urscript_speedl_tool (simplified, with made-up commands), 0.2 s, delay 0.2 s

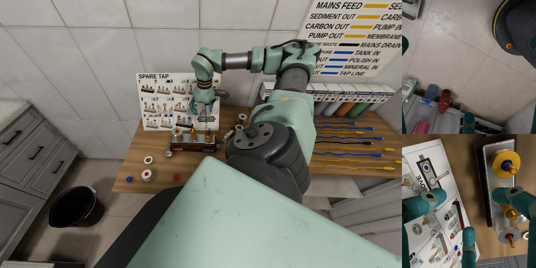R 14 482 518, 0 100 0, -69 0 -72, 62, tips 0 -39 146, 34 19 146, -34 19 147. L -477 312 -228, 0 100 0, 54 0 84, 142, tips 0 82 147, 71 -41 147, -71 -41 147. Base. Head -57 50. Camera 650, 0 77 63, 100 0 0

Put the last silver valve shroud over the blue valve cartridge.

right: speedl(in_tool([0.082, -0.223, 0.044, 0.00, 0.00, 0.00]), a=5)
right: rq_move(144)
right: set_thumb([0.000, 0.000, 0.000])
right: set_index([0.000, 0.000, 0.000])
right: set_middle([0.000, 0.000, 0.000])
left: speedl(in_tool([0.000, 0.000, 0.000, 0.00, 0.00, 0.00]), a=5)
left: rq_move(0)
left: set_thumb([0.000, 0.000, 0.000])
left: set_index([0.000, 0.000, 0.000])
left: set_middle([0.000, 0.000, 0.000])
set_base([0.000, 0.000, 0.00])
set_head([0.00, 0.00])
